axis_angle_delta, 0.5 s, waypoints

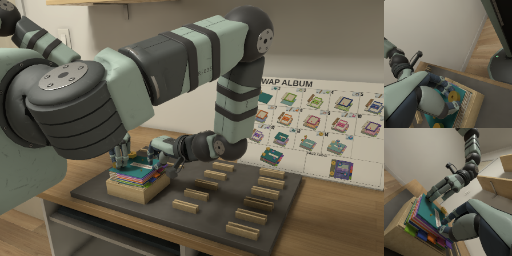R 425 -64 102, 15 53 -83, 22 80 55, 0, tips 13 32 105, 14 48 105, 5 37 62, -8 34 55. L 393 29 102, 1 -1 -100, 38 92 0, 16, tips 14 -24 104, 20 -54 105, 6 -52 105, -8 -37 47. Base. Camera -209 -526 470, 83 45 -33, 47 -88 -3

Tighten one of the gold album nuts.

right position: 0.0 0.4 -0.8; rotation: -0.40 0.83 0.39 0.3; gripper: 0.4; thumb: 0.2 -0.6 0.2; index: 0.0 0.0 0.0; middle: 0.0 0.0 0.0; ring: 0.0 0.1 -0.1
left position: -0.1 0.2 -0.1; rotation: 0.02 0.01 -1.00 16.2; gripper: 0.1; thumb: 0.0 -2.0 -0.7; index: -0.1 1.1 -0.4; middle: 0.0 0.9 -0.4; ring: 0.0 0.0 0.0
base: 0.0 0.0 0.0
